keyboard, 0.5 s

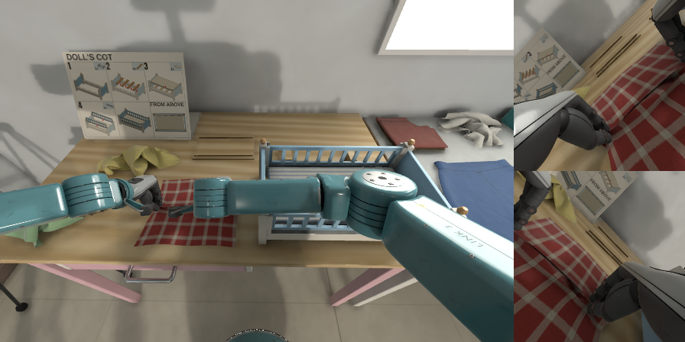R -90 501 312, 2 100 0, 1 0 100, 0, tips 15 35 125, 22 49 125, 2 49 126. L -288 500 316, 0 100 0, -1 0 -100, 0, tips 16 -35 125, 21 -49 125, 4 -45 123. Base. Head 0 49. Camera 1297, 0 75 66, 100 0 0

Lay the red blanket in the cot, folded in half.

R> r15 L> r15
